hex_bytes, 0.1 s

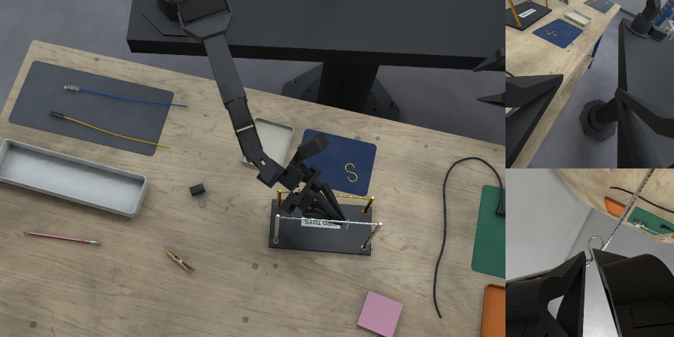R 144 1153 315, 79 14 -59, 35 69 63, 10. L 472 1223 629, -86 52 2, 0 -3 100, 66. Camera 1346, -2 94 34, 100 2 0

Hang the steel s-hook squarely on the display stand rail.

7D282979F7EA81383F9DC800800800800800800000
